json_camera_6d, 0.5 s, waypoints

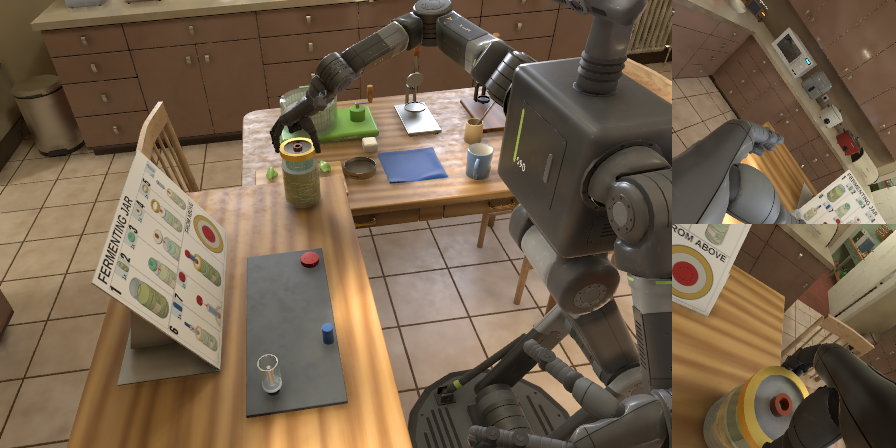R -99 -195 1315, 4 77 64, -99 -8 15, 87, tips 15 -6 124, 24 96 125, 6 97 125, -10 43 56, -22 42 51. L 180 175 536, -74 -31 59, 62 -64 45, 96, tips 15 12 123, 21 -106 124, 4 -106 125, -13 -107 122, -28 -104 102. Base. Camera 1718, -5 -78 -62
{"right": {"position": [-0.099, -0.195, 1.315], "rotation": [-0.168, 0.636, -0.753, -0.985, -0.079, 0.153], "gripper": 0.087, "thumb": [0.015, -0.006, 0.124], "index": [0.024, 0.096, 0.125], "middle": [0.006, 0.097, 0.125], "ring": [-0.010, 0.043, 0.056], "little": [-0.022, 0.042, 0.051]}, "left": {"position": [0.180, 0.175, 0.536], "rotation": [-0.241, -0.705, -0.667, 0.623, -0.639, 0.450], "gripper": 0.096, "thumb": [0.015, 0.012, 0.123], "index": [0.021, -0.106, 0.124], "middle": [0.004, -0.106, 0.125], "ring": [-0.013, -0.107, 0.122], "little": [-0.028, -0.104, 0.102]}, "base": [0.000, 0.000, 0.000]}

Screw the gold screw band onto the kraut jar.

{"right": {"position": [-0.098, -0.193, 1.318], "rotation": [-0.566, 0.553, -0.612, -0.823, -0.331, 0.462], "gripper": 0.072, "thumb": [0.016, 0.013, 0.126], "index": [0.023, 0.085, 0.126], "middle": [0.006, 0.087, 0.125], "ring": [-0.010, 0.044, 0.055], "little": [-0.021, 0.042, 0.051]}, "left": {"position": [0.180, 0.175, 0.536], "rotation": [-0.242, -0.704, -0.668, 0.623, -0.640, 0.449], "gripper": 0.096, "thumb": [0.015, 0.012, 0.123], "index": [0.021, -0.106, 0.124], "middle": [0.004, -0.106, 0.125], "ring": [-0.013, -0.107, 0.122], "little": [-0.028, -0.104, 0.102]}, "base": [0.000, 0.000, 0.000]}
